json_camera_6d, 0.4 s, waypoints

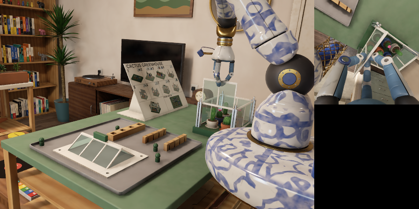R 255 -88 1084, -6 97 25, 58 -17 79, 0, tips 0 -8 146, 5 5 146, -5 5 145. Base. Camera 410, 6 -97 -25
{"arm": {"position": [0.255, -0.088, 1.084], "rotation": [-0.811, -0.193, 0.552, 0.582, -0.175, 0.794], "gripper": 0.000, "thumb": [0.000, -0.008, 0.146], "index": [0.005, 0.005, 0.146], "middle": [-0.005, 0.005, 0.145]}, "base": [0.000, 0.000, 0.000]}

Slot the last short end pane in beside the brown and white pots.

{"arm": {"position": [0.250, 0.015, 1.110], "rotation": [-0.811, -0.196, 0.551, 0.582, -0.175, 0.794], "gripper": 0.036, "thumb": [0.000, 0.019, 0.127], "index": [-0.025, -0.015, 0.116], "middle": [0.025, -0.015, 0.116]}, "base": [0.000, 0.000, 0.000]}
